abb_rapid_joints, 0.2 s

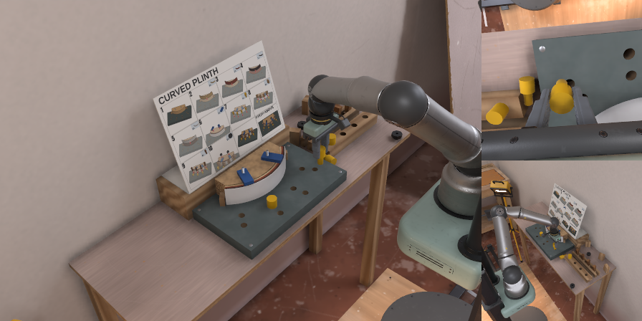R joints 101 -46 99 119 52 64 -27, 439 142 954, 0 -1 -100, 0 100 -1, 28. Torso joints 506. Base. Camera -337 1166 1958, 58 -52 -63, -71 -70 -7
MoveAbsJ [100.6,-46.3,99.5,119.0,52.2,63.8,-26.7], vmax, fine, tool0;
g_MoveTo 28.4;
Set_torso [506.1];
Set_base [0.0,0.0,0.0];

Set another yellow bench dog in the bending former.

MoveAbsJ [96.9,-48.8,101.4,114.5,53.9,65.8,-19.3], vmax, fine, tool0;
g_MoveTo 0.0;
Set_base [0.0,0.2,0.0];
